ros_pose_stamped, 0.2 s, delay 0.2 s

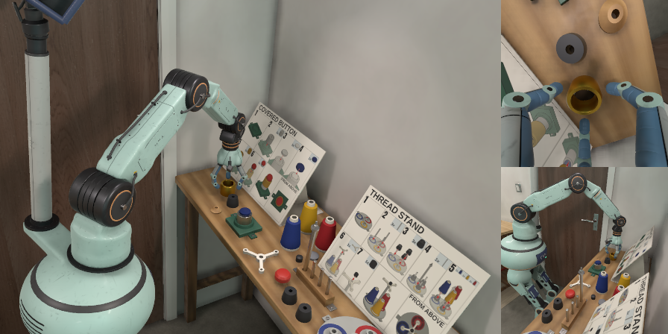R 574 143 45, 0 -1 -100, -25 97 -1, 74, tips 0 -45 146, 39 22 146, -39 23 146. Base. Camera -537 -894 1051, 65 55 -52, 68 -73 8
pose: {position: {x: 0.5742, y: 0.1435, z: 0.0450}, orientation: {x: 0.128, y: -0.992, z: 0.003, w: 0.001}}
gripper: {position: 0.0741}
thumb: {thumb_x: 0.0000, thumb_y: -0.0450, thumb_z: 0.1459}
index: {index_x: 0.0387, index_y: 0.0224, index_z: 0.1457}
middle: {middle_x: -0.0394, middle_y: 0.0228, middle_z: 0.1459}
base: {forward: 0.0000, left: 0.0000, turn_left: 0.000}

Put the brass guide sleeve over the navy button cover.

pose: {position: {x: 0.5737, y: 0.1430, z: 0.0223}, orientation: {x: 0.128, y: -0.992, z: 0.003, w: -0.001}}
gripper: {position: 0.0589}
thumb: {thumb_x: 0.0000, thumb_y: -0.0371, thumb_z: 0.1387}
index: {index_x: 0.0320, index_y: 0.0187, index_z: 0.1382}
middle: {middle_x: -0.0326, middle_y: 0.0182, middle_z: 0.1385}
